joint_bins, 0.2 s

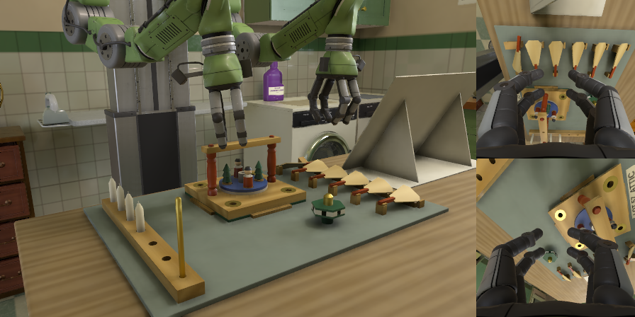R joints -14 -12 69 54 136 132 -1, 521 -75 168, 10 9 -99, -85 53 -4, 38, tips 18 -27 146, 18 27 146, -18 27 147, -18 -27 147. L joints 7 -18 71 61 68 -153 -121, 478 227 173, 0 -7 -100, 100 0 0, 38, tips 18 27 147, 18 -27 147, -18 -27 147, -18 27 147. Torso joints 829. Base. Camera 1112 -437 309, -82 52 -25, 54 84 -1

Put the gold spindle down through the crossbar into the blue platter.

147 146 108 131 140 115 167 78 128 128 128 128 128 128 128 128 128 128 128 128 128 128 128 128 128 128 128 77 128 128 128 128 128 128 128 128 128 128 128 128 128 128 128 128
